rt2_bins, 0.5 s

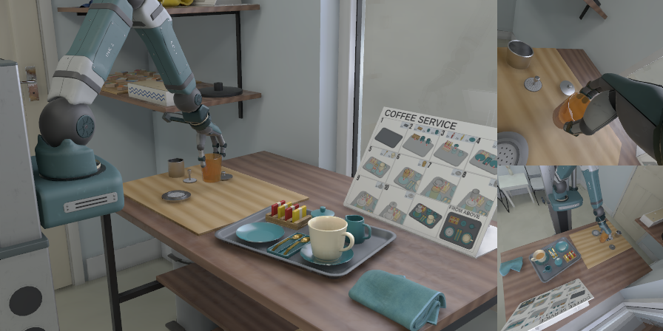R 539 232 103, 0 0 -100, 91 41 0, 56, tips 16 12 124, 22 83 126, 4 83 125. Base. Camera -287 -1201 586, 53 79 -29, 83 -56 -2

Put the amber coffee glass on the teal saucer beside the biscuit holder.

0 108 40 133 129 128 88 145 128 128 128 128 128 128 128 128 128 128 128 128
